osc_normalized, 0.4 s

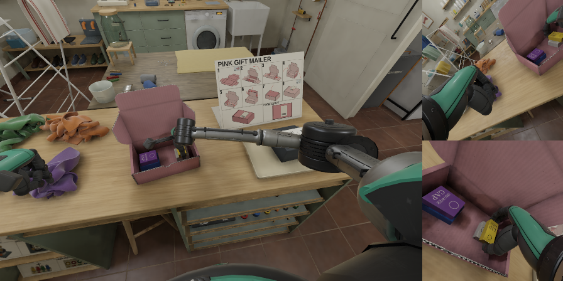R 544 -64 47, 4 -5 -100, 100 3 4, 61, tips 15 8 124, 24 85 125, 6 84 125, -10 43 56, -22 42 51. L 420 271 195, 14 -3 -99, -98 15 -14, 0, tips 21 -44 80, 17 -47 124, 6 -44 75, -10 -40 66, -23 -39 60. Base. Head -19 46. Camera 88 -26 573, 64 -23 -73, -32 -95 1

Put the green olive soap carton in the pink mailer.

[0.000, 0.000, 0.000, 0.000, 0.000, 0.000, -0.47, 0.000, -0.009, 0.000, 0.000, 0.007, 0.000, 0.000, 0.014, 0.000, 0.001, -0.008, 0.038, 0.000, -0.008, 0.034, 0.000, 0.000, 0.000, 0.000, 0.000, 0.000, 1.00, 0.000, 0.000, 0.000, 0.000, 0.000, 0.000, 0.000, 0.000, 0.000, 0.000, 0.000, 0.000, 0.000, 0.000, 0.000, 0.000, 0.000, 0.000, 0.000, 0.000]
